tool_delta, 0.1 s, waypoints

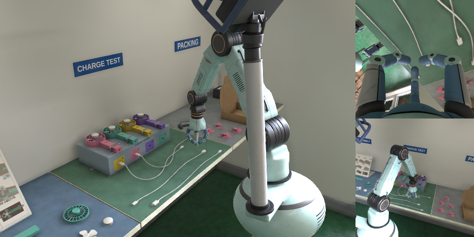R 90 710 1370, 1 100 1, 12 -1 99, 20, tips 0 -18 133, 15 9 133, -15 9 133. Base. Camera 796, 0 38 92, 100 1 0

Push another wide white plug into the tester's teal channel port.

R465543509501500519499t500500500i500500499m500500500 B499500500
